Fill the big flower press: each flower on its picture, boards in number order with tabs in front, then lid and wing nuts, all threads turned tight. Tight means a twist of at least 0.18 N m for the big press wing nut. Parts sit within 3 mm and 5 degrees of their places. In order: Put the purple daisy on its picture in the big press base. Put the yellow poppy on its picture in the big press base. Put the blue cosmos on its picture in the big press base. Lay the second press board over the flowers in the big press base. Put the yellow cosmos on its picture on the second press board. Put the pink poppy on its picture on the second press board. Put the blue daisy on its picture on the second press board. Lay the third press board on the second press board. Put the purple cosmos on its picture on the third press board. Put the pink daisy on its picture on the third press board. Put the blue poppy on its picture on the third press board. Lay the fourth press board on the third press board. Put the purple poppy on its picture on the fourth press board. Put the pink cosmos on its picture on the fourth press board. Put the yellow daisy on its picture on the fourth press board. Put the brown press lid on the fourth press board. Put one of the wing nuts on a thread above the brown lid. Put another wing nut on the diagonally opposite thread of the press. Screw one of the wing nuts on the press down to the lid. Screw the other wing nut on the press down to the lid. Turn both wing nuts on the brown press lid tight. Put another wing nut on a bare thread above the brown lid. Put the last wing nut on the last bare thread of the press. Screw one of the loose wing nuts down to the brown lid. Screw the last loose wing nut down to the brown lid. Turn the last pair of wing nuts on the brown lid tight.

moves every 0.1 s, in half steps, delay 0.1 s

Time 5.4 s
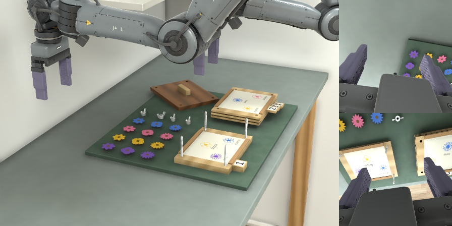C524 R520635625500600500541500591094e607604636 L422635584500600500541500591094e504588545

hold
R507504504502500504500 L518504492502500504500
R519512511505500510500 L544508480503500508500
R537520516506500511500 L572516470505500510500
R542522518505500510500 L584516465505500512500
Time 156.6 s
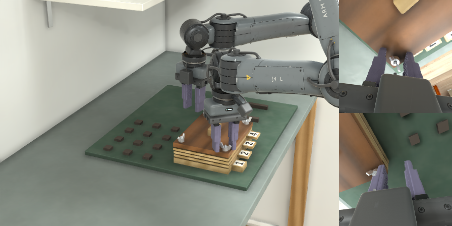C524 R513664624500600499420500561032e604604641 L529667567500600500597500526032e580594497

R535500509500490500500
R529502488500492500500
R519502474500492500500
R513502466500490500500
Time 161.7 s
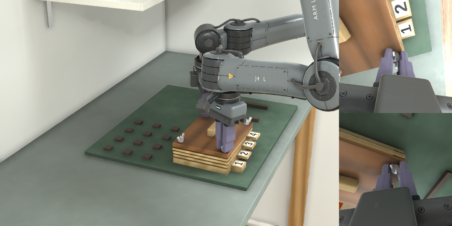C524 R520666617500600500486500599024e606604643 L529666565500600500561500421013e573597499

hold
R500502500
hold
L500498500
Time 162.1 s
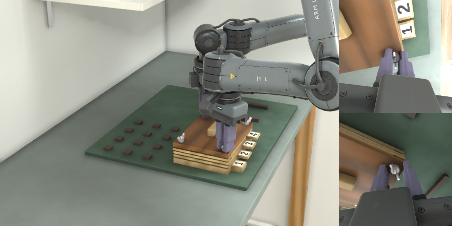C524 R520666617500600499481501598028e606604642 L530666565500600500565500424021e574596499

hold
hold
hold
R502470501 L499472502
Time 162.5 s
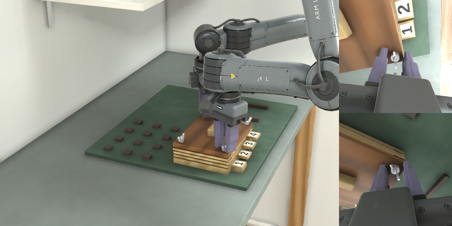C524 R520666617500600499481501598028e606604642 L530666566500600500565500424028e574596499

R503444503 L497450500e604496582
R506460505 L503466500e571486540
R501488498 L500488494e519488487
Le499492467
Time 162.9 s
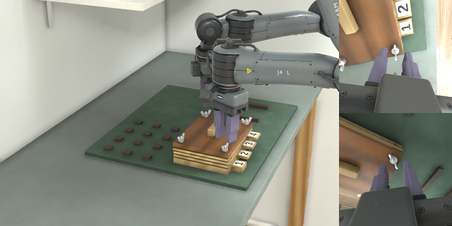C524 R521658617500600499481501598028e607604644 L530659566500600500565500424028e589595510

Le498490466
Le496490468
hold
Le494492474
